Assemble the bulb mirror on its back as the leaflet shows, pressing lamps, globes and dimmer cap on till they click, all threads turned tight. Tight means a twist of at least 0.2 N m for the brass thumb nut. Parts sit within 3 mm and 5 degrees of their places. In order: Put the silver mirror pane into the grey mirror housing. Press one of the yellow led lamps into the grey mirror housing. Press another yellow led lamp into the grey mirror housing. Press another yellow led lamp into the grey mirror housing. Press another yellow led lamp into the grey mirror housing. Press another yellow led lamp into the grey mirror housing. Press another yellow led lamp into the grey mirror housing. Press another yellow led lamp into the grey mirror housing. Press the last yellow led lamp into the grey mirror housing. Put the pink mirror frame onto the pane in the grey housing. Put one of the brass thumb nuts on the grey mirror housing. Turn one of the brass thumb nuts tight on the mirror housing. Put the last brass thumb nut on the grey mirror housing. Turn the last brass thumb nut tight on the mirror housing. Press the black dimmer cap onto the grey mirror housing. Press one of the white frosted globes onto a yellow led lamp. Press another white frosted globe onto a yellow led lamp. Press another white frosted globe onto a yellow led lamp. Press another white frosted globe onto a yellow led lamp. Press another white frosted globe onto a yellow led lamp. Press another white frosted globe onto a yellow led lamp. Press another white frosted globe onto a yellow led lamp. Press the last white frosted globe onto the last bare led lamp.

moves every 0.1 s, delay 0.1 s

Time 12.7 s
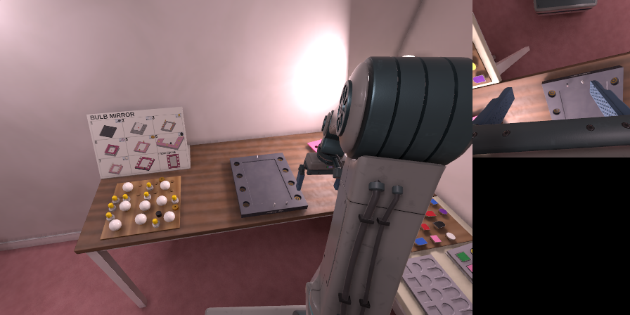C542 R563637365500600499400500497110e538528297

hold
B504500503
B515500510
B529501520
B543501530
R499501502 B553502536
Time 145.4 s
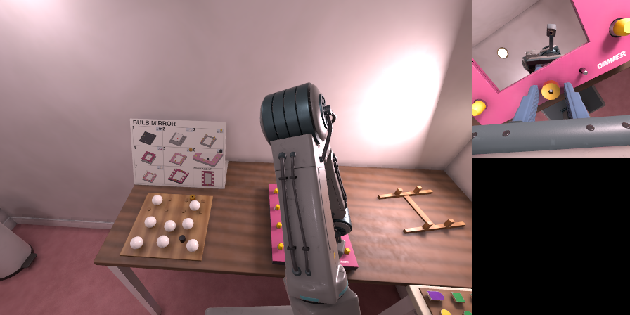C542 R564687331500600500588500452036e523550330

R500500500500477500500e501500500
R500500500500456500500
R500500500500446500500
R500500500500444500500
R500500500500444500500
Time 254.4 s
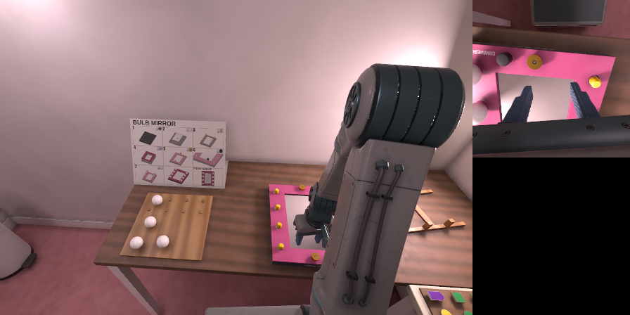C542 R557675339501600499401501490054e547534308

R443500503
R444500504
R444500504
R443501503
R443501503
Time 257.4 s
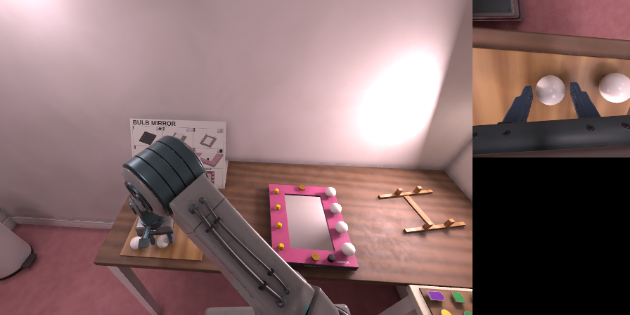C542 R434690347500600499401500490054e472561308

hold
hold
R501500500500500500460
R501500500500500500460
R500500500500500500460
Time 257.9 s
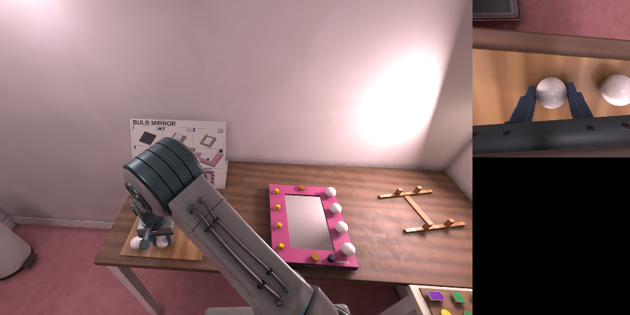C542 R434691347499600499401499490040e472562308

R500500500500500500490
R502498501500500500490
R511489505500500500490
R522480511
R535481518
R544488523
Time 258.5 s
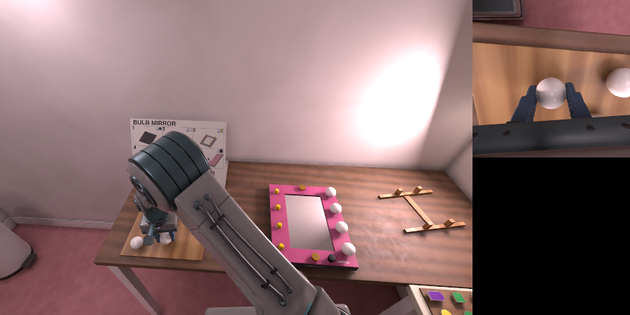C542 R438687349499600500401499490040e476559309

R547493525
R548494524
R548493524
R548493524500500499500
R547493525
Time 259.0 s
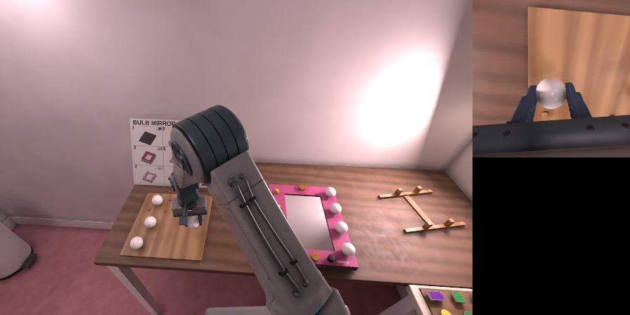C542 R463682362499600499401499490040e490552317

R547493525
R548493525e524496511
R548493524
R547493524
R548493525
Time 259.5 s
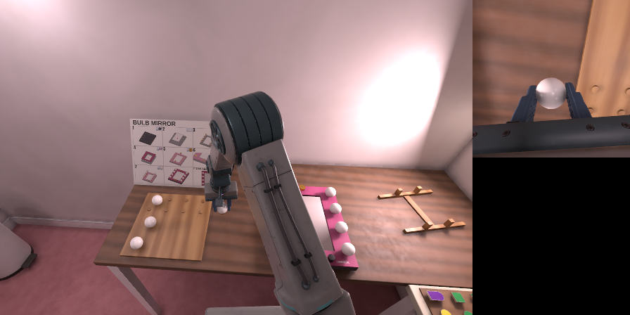C542 R488678375500600499401499490040e504550323

R548494525
R548494524
R548493524501500499500
R548493524
R547493524
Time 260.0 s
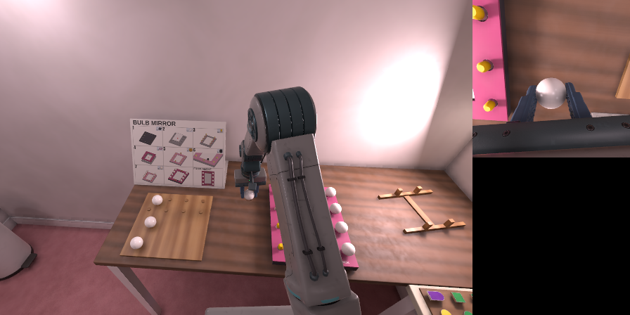C542 R514675388500600500401500490040e519550329

R547493525
R548493525
R545494522
R528496514
hold
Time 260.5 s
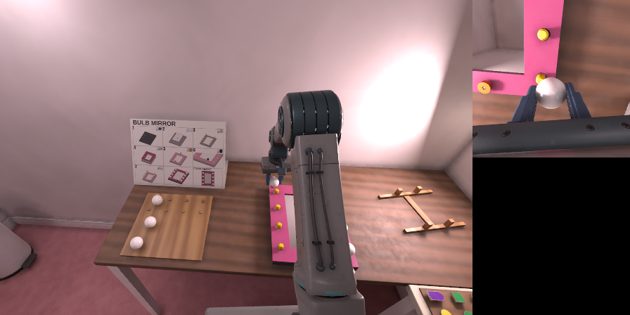C542 R539671401500600500401500490039e532554335

R499499500500500499500
hold
R500502500
R500511501
R500521501
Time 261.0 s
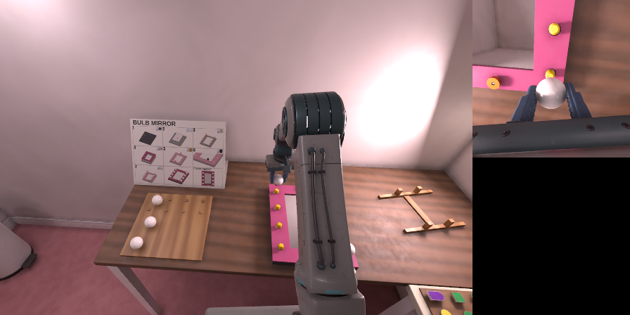C542 R541671402501600500401501490040e533555335

R501523500
R500518500
R500514500
R500513500
R500513500
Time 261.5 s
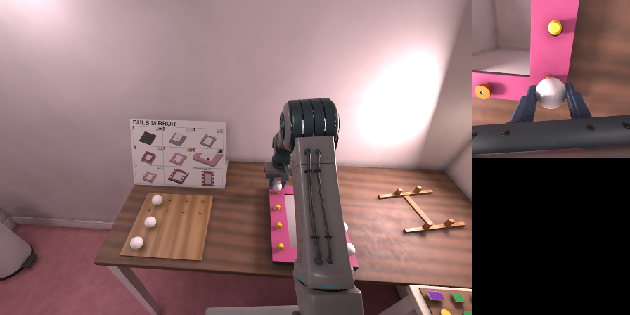C542 R541681403501600500401501490040e534560340

R499512500
R500511500
R499511500
R500510500
R500509500
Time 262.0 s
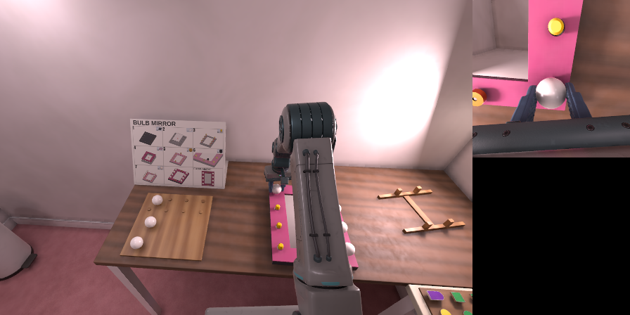C542 R541685403500600500401500490040e534563343

R500503500
R500498500
R500497500
hold
R500497500500500500500
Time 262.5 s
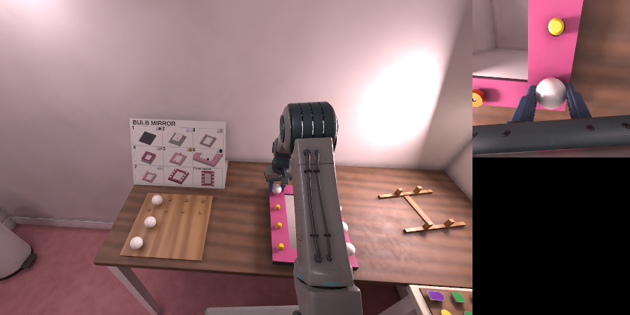C542 R541686402500600500401500489039e534563341

hold
hold
R500497500500500499514
hold
R500497500
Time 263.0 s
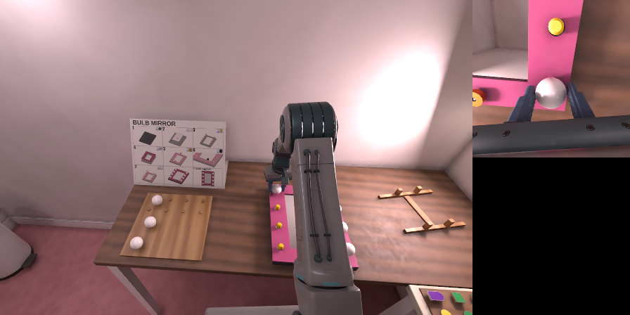C542 R541685403500600500401500489053e534563342

hold
R499498499
R496484498
R489471497
R473476492
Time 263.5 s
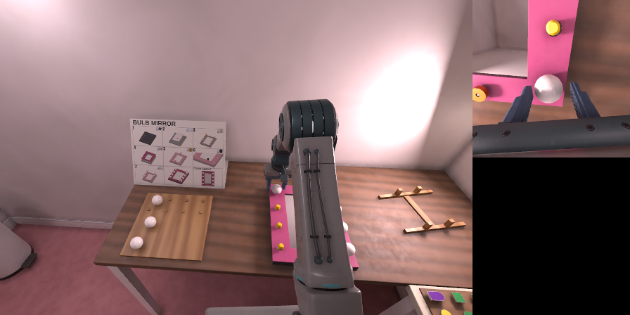C542 R540680402501600500401501490053e533561340

R456491487
R448500485
R448500485500500501500
R449500485
R449500485
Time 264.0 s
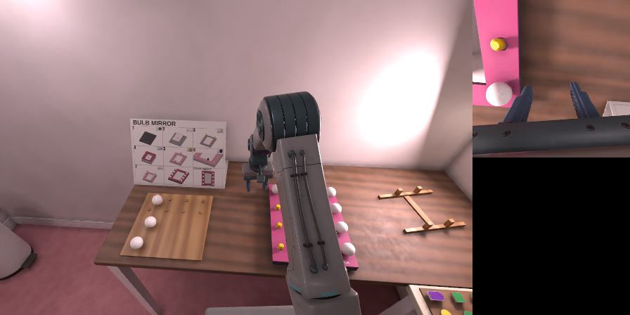C542 R516676395500600500401500490053e522555334

R447500485
R448500485
R449501485
R448501485
R448501485
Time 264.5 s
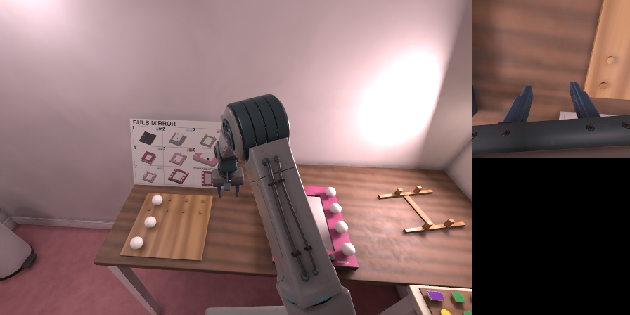C542 R488676387500600500401500490053e507554329

R448501485
R449502485e470507489
R449503485e471509489
R448502485e473510489
R448502485e474511490
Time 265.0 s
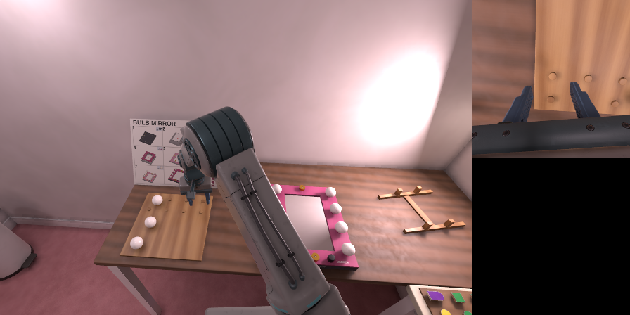C542 R461677379500600500401500490053e492557323

R449503485e474513490
R449504485e474515490
R449504485e474516490
R448503485500500501500e475518491
R448503485e476520491
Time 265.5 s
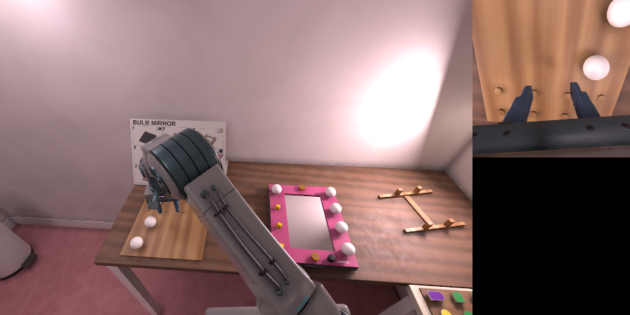C542 R433679371500600500401500490053e477565318

R452504486e477521491
R470502491
R490501497
hold
hold
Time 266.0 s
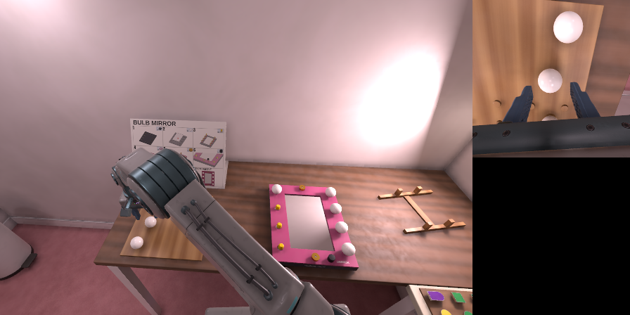C542 R417680366500600500401500490053e468573314

hold
hold
R501499500
R501499500
hold
R501500500
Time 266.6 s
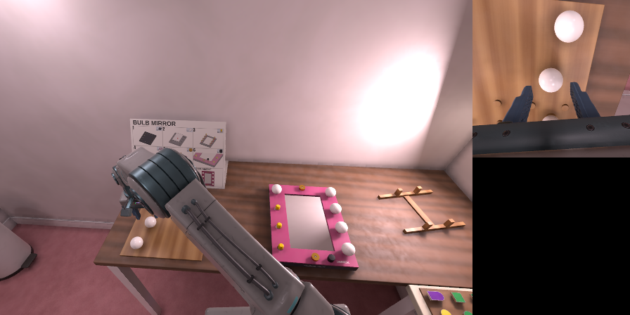C542 R417680367500600500401500490053e468572314

hold
hold
R501513500
R501526500
R500527500
R499518500
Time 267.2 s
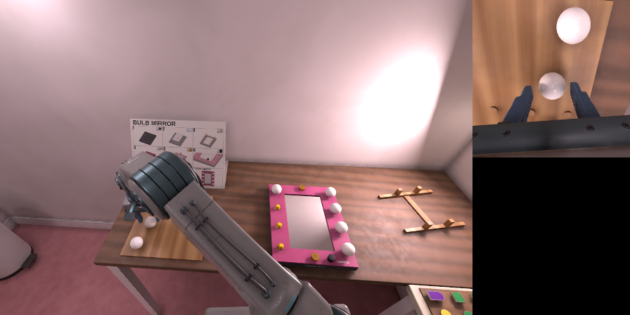C542 R417687366500600500401500490053e467575315

R500509500
R500504500
hold
hold
R500500500500500500460
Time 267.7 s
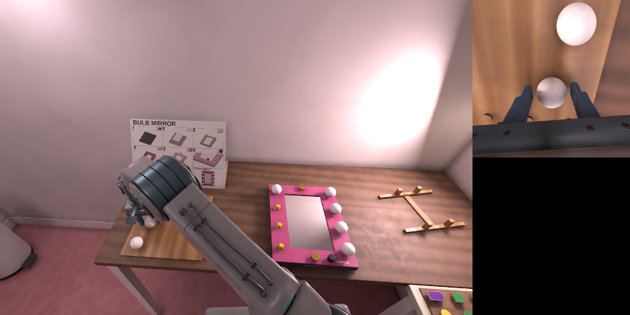C542 R417691367500600500401500490053e466579316

R500500500500500500460
R501500500500500500460
hold
R502498500
R512489501
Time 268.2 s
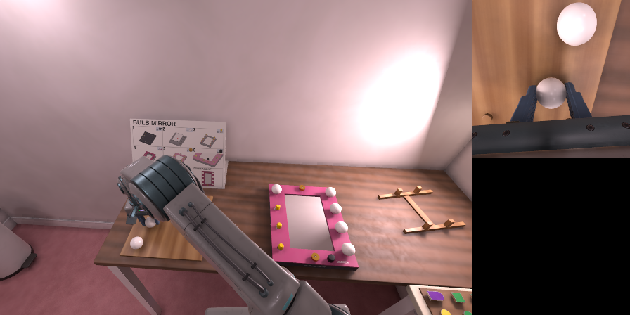C542 R417691366500600500401500490040e466579316

R525480503
R540481506
R550488507
R554493507
R555493507
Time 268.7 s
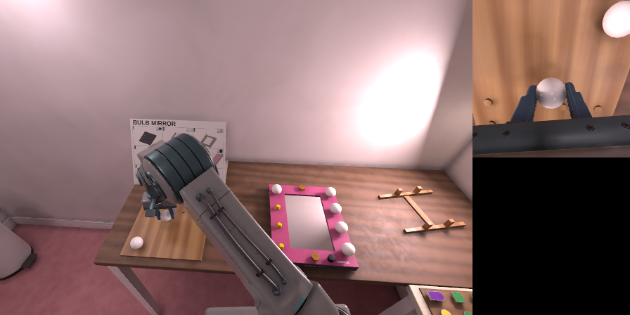C542 R436684369499600500401499490040e475567317

R555493507
R555493507
R555494506
R554494506
R554493507
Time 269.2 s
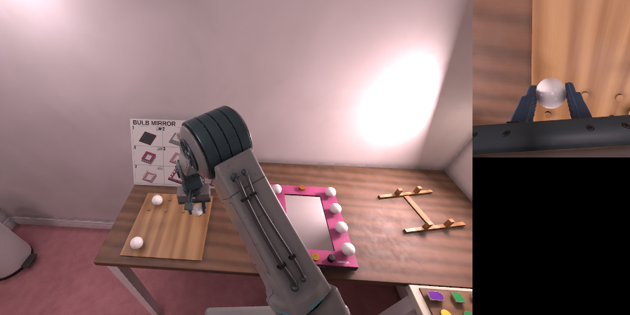C542 R465680372499600500401499490040e491556321

R554493507
R555493507
R554493507500500499500
R554493507
R555494506
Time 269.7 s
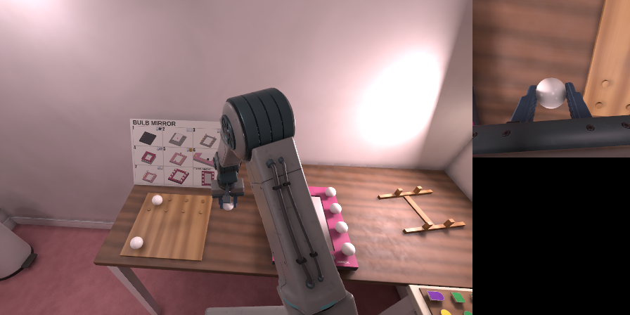C542 R494676376500600500401500489040e507549323

R555493506
R554493507
R554493507
R555493507
R555493506
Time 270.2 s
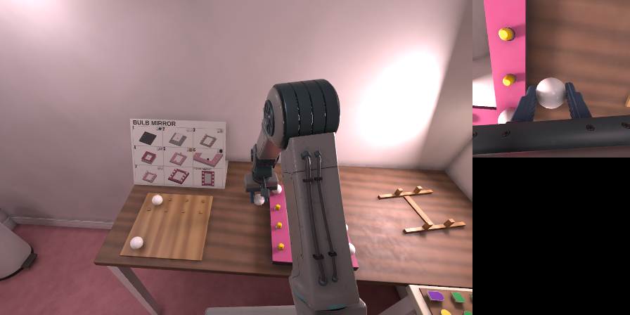C542 R523673380500600500401500489040e524545325

R550494506500500499500
R531496504
R511499501
hold
hold
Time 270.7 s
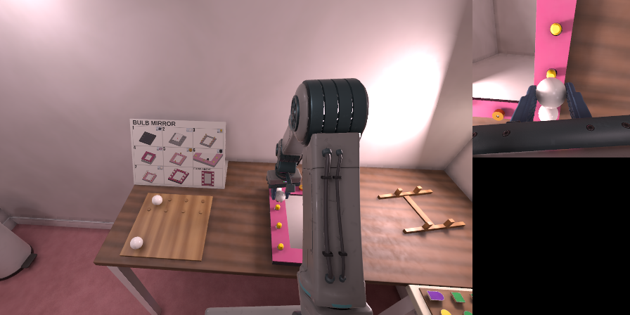C542 R540671382500600500401500489040e534545325

hold
hold
R499500500
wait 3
R500511501
R500521501
R500523501
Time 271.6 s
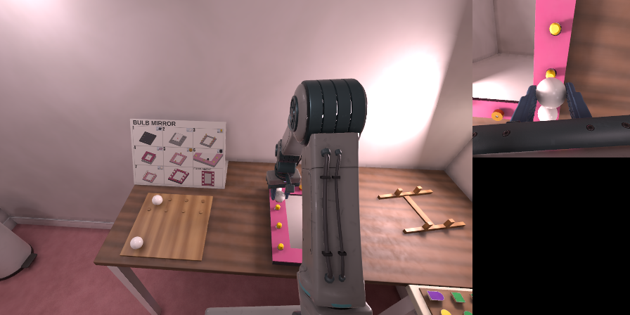C542 R540672382500600500401500489040e534546326

R501518500
R501514500
R500513500
R500512500
R500512500
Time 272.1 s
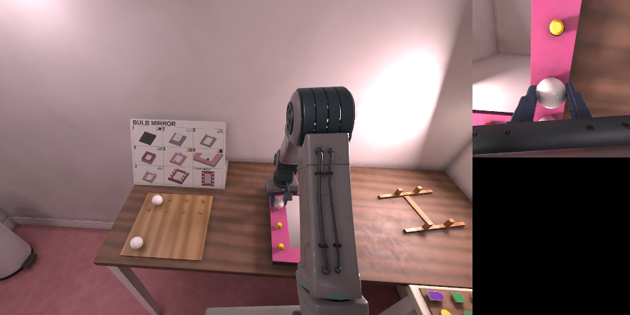C542 R540682382500600500401500489040e534551332

R500512500
R500511501
R500511501
R500510501
R500505500
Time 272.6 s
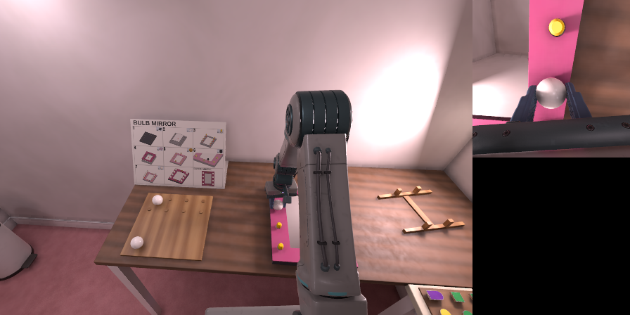C542 R540685383500600500401500489040e535553335

R500500500
R500498500
hold
hold
R500498501500500500514
hold
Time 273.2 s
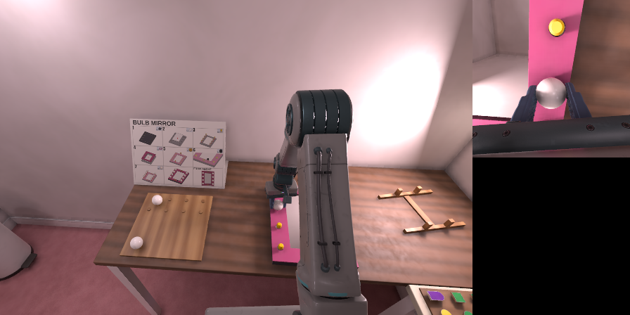C542 R540685382500600500401500489040e535553333

hold
hold
R499491499e494495495
R498474499
R486469501
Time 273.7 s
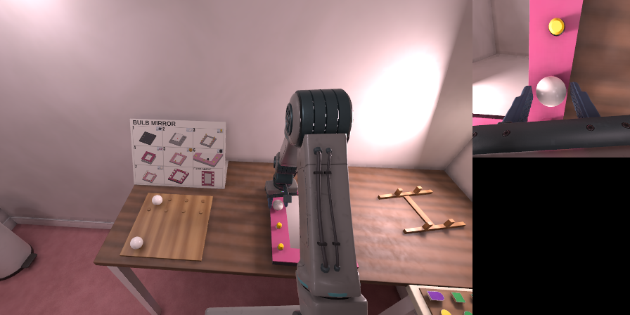C542 R540683382500600500401500489054e534552332

R467481503
R453494505
R448499504
R448500504
R448500504
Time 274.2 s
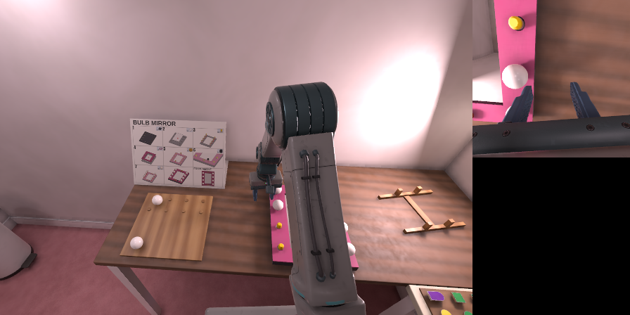C542 R522675384500600500401500489054e523548327

R447501504
R448501505
R448500505
R448500504
R448501504
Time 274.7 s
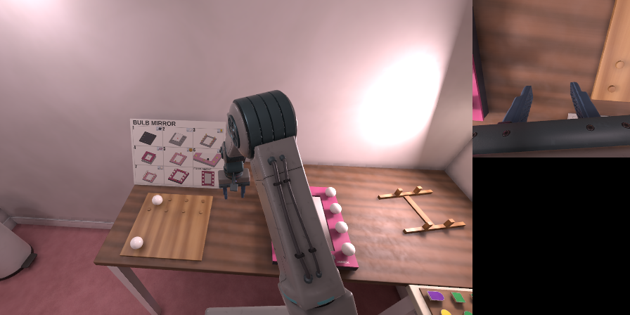C542 R494675386501600500401501489054e508552327

R448502505500500501500
R448503505
R448503504
R448503504
R448503504
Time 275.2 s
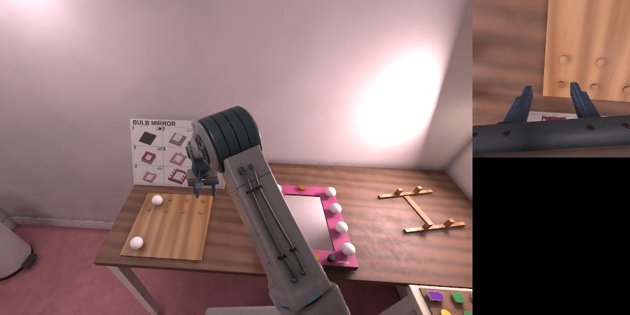C542 R466676388500600499401500489054e494560327

R448504504
R448504504
R449504505
R449504505
R448505504
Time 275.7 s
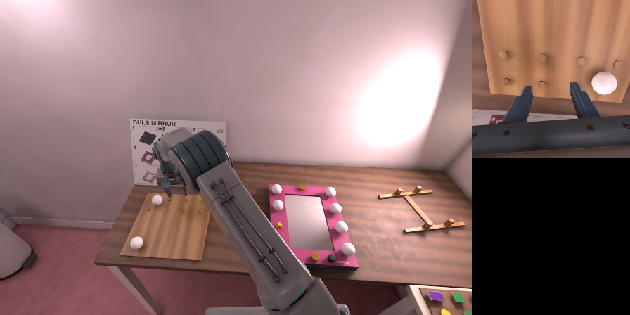C542 R438678391500600499401500489054e480574328

R448506504
R460504503
R480502502
hold
hold
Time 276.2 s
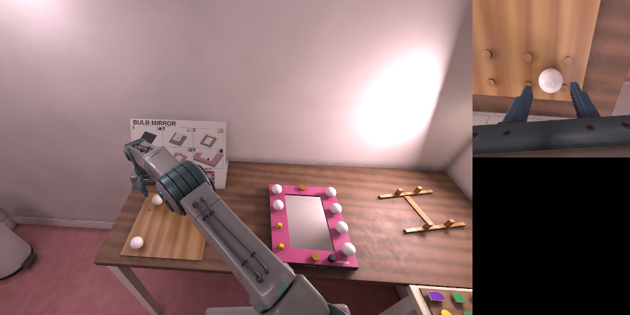C542 R417680392501600499401500489054e471594329

hold
hold
hold
R501499500
R501499500
hold
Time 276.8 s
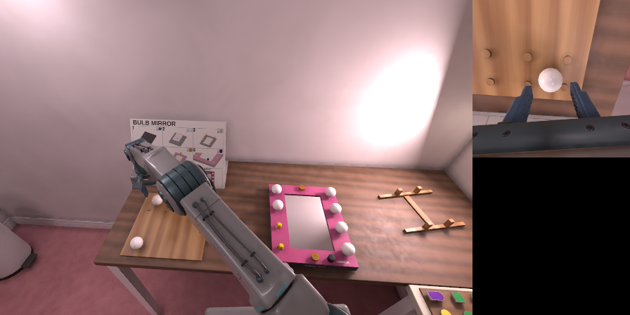C542 R416680393500600499401500490054e471593329

hold
R501514500
R501526500
R501527500
R500518500
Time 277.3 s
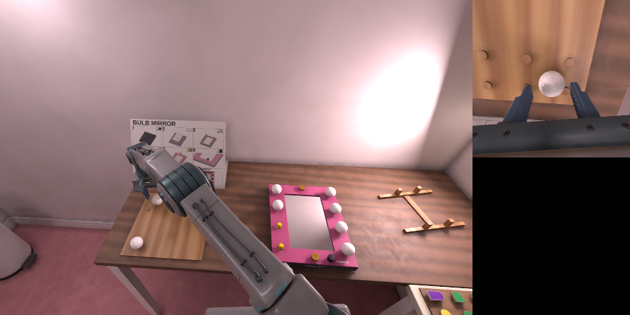C542 R417686393500600499401500490054e471596330

R500509500
R500505500
hold
hold
R500500500500500500460
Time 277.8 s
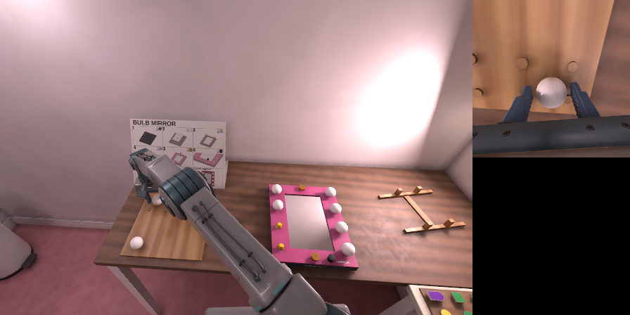C542 R417691393500600499401500490054e470600331

R500500500500500500460
R501500500500500500460
R501499500500500500490
R502498499500500500490
R512489497500500500490
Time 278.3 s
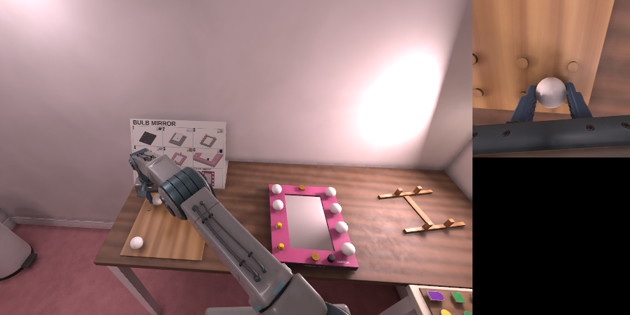C542 R417691393500600499401500490041e470600331

R525479494
R540480490
R550489487
R554493486
R555493486
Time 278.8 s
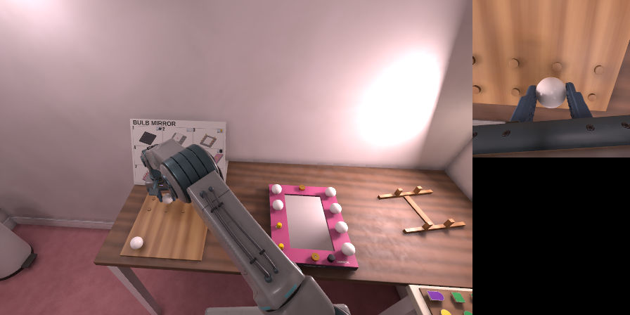C542 R432684389499600500401499489041e477579328

R554493486e523466493
R554494486
R554493486
R554493486
R554493487
